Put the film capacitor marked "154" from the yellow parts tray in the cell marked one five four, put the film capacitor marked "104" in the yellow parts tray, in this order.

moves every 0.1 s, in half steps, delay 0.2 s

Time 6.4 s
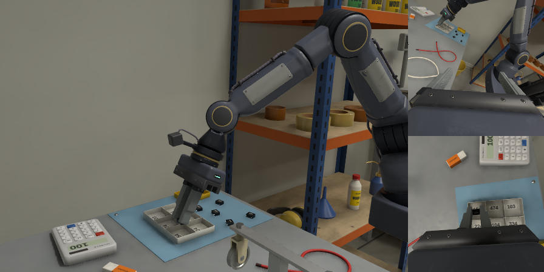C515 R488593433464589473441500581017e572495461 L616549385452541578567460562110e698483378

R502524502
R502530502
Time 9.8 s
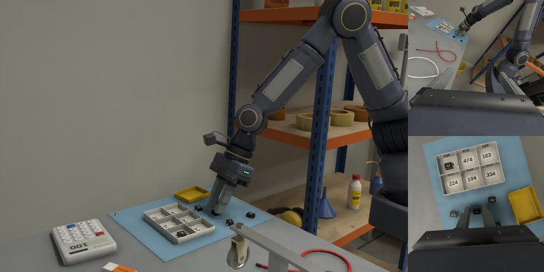C515 R507600461464591480452500588028e578486477 L616549385452541578567460562110e698483378

hold
R502498500500500502472
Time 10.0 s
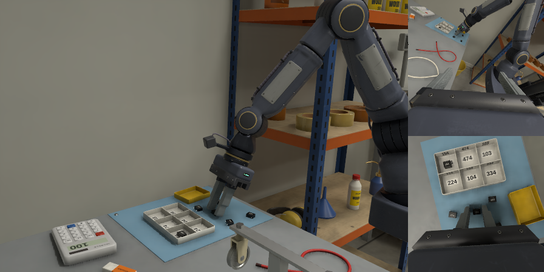C515 R507602461464591480452500588028e577486477 L616549385452541578567460562110e698483378

hold
hold
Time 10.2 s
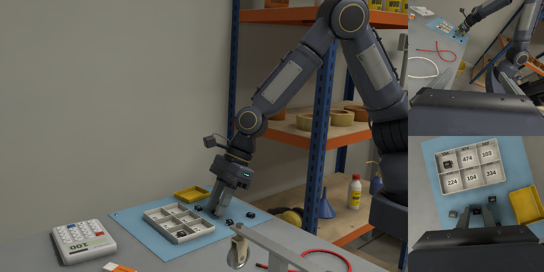C515 R507601461464591480452500588028e577486477 L616549385452541578567460562110e698483378

hold
hold
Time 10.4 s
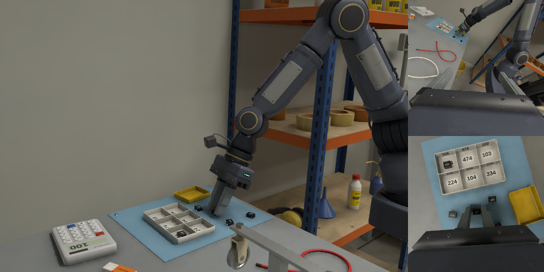C515 R507602461463591480452500588018e577486477 L616549385452541578567460562110e698483378

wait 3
R502478502
R497458508
